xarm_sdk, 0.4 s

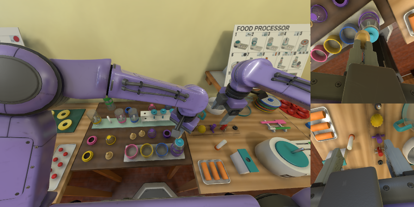R 401 -304 262, 0 0 -100, 100 1 0, 76. L 346 -118 215, 1 1 -100, -70 -72 -1, 8. Base. Camera 129 -3 640, 68 -2 -74, -4 -100 0
right.set_servo_cartesian([401.5, -304.4, 261.6, -179.9, 0.1, 90.6])
right.set_gripper_position(691)
left.set_servo_cartesian([346.2, -118.3, 215.4, -179.6, 0.0, -44.3])
left.set_gripper_position(75)
base.move(0.0, 0.0, 0.0)

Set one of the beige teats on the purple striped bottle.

right.set_servo_cartesian([402.2, -304.1, 261.7, -179.9, 0.1, 90.6])
left.set_servo_cartesian([329.9, -130.0, 207.3, -180.0, 0.0, -44.3])
left.set_gripper_position(63)
